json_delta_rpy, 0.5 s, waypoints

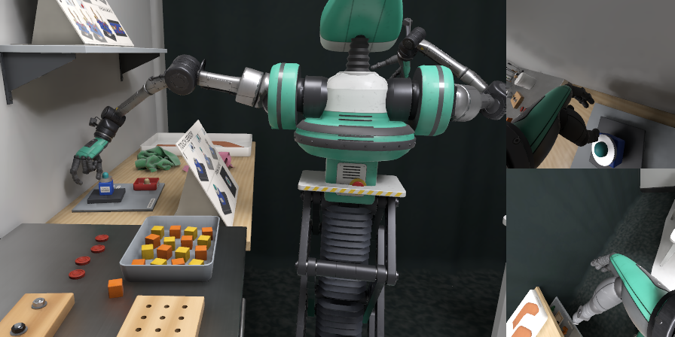R 496 -125 433, 50 72 -48, 60 -69 -41, 96, tips 15 -12 123, 21 106 124, 4 106 125, -13 107 122, -28 104 102. L -14 850 97, 0 -1 -100, 89 -46 1, 51, tips 9 -17 124, 24 -83 125, 6 -83 126, -10 -40 66, -21 -39 60. Base. Camera -1200 60 507, 94 18 -27, 19 -98 1

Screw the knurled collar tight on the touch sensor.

{"right": {"position": {"x": 1.1, "y": 1.1, "z": -0.4}, "rotation": {"roll": -0.1, "pitch": 0.1, "yaw": 0.0}, "thumb": {"thumb_x": 0.0, "thumb_y": 0.1, "thumb_z": 0.0}}, "left": {"position": {"x": 31.8, "y": -20.8, "z": -3.6}, "rotation": {"roll": 0.2, "pitch": 0.1, "yaw": 0.1}, "grip": 0.62, "thumb": {"thumb_x": 9.2, "thumb_y": 9.1, "thumb_z": 1.1}, "index": {"index_x": 0.0, "index_y": -0.2, "index_z": 0.0}, "middle": {"middle_x": 0.0, "middle_y": -0.1, "middle_z": 0.0}, "ring": {"ring_x": 0.0, "ring_y": 0.0, "ring_z": 0.1}, "little": {"little_x": 0.3, "little_y": 0.0, "little_z": 0.1}}, "base": {"forward": 0.1, "left": -0.2, "turn_left": 0.0}}
